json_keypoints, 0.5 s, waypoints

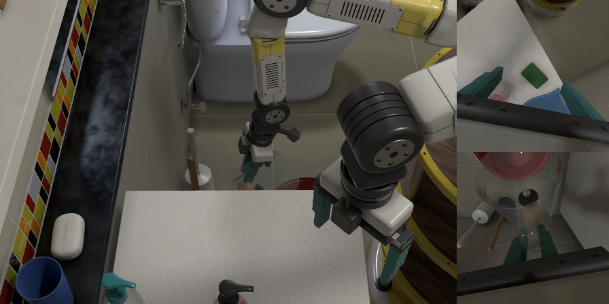R 375 -528 568, 22 -13 -97, 53 85 1, 22. L 600 -51 1111, 0 0 -100, 0 100 0, 110. Camera 976 162 1892, -37 -47 -80, -73 68 -6
{"right": {"points": [348.7, -512.3, 683.7, 364.3, -545.4, 567.5, 386.2, -510.0, 567.9]}, "left": {"points": [600.1, -51.1, 1230.8, 600.0, 14.0, 1110.9, 600.0, -116.0, 1110.7]}}

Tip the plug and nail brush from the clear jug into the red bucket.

{"right": {"points": [335.8, -494.4, 598.6, 378.8, -521.9, 489.5, 386.4, -503.3, 489.7]}, "left": {"points": [600.3, -51.0, 1230.7, 600.2, 14.1, 1110.7, 600.3, -115.9, 1110.7]}}
